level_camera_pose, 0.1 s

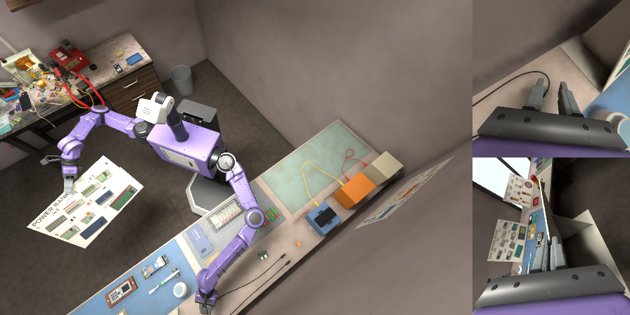R -821 973 317, -24 58 -78, -65 50 57, 7. L -208 1285 -187, -11 75 -65, -98 1 17, 30. Base. Camera 1363, -5 90 43, 100 5 0
R295743329476558422435550557007 L448821203489575435402501517030 B500500500

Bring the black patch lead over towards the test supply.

R295743329476558422435550557000 L448823203489575434402501517030
